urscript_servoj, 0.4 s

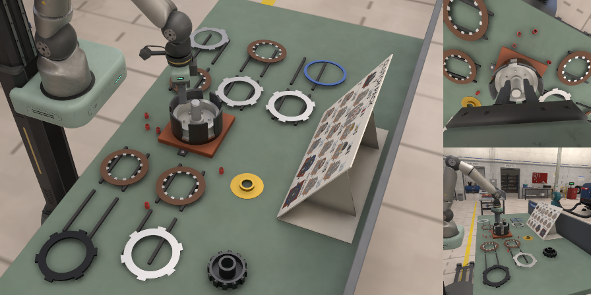R joints 6 11 6 122 -2 47 -27, 437 -10 135, 0 0 -100, -46 89 0, 27. Torso joints 520. Base. Camera 1011 -1057 1178, -28 63 -73, 92 39 -1
servoj([0.1128, 0.1882, 0.0978, 2.1348, -0.0266, 0.8165, -0.4730])
rq_move(193)
set_torso([0.520])
set_base([0.000, 0.000, 0.0000])

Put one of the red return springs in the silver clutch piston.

servoj([0.1674, 0.1141, 0.0554, 2.3940, -0.0095, 0.6336, -0.4957])
